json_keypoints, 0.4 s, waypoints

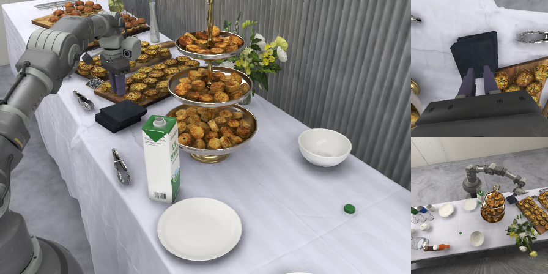R 707 36 117, 0 0 -100, 50 87 0, 22. Camera -357 -519 703, 81 20 -55, 23 -97 0
{"arm": {"points": [707.1, 36.2, 236.8, 696.5, 18.1, 116.8, 717.5, 54.3, 116.8]}}

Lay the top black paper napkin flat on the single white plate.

{"arm": {"points": [707.0, 38.2, 176.8, 696.5, 20.1, 56.8, 717.4, 56.3, 56.8]}}
